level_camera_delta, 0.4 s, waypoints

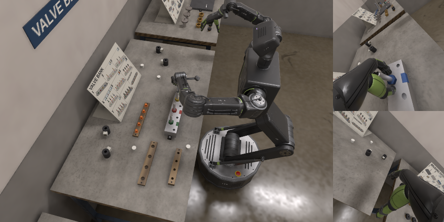R 303 994 1476, 1 100 0, -97 1 24, 96, tips 15 -12 123, 23 106 124, 6 106 125, -10 40 66, -21 39 60. L 79 1146 1063, -1 100 0, 5 0 -100, 38, tips 15 -20 125, 24 -73 125, 6 -74 125, -10 -40 66, -21 -39 59. Base. Camera 1212, 0 80 61, 100 1 0

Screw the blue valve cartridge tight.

R500500500500500501500t500500500i499500500m499500500r500499501l500500500 L501500500501447500499t500500500i500499500m500500500r500500500l500500499 B500500500
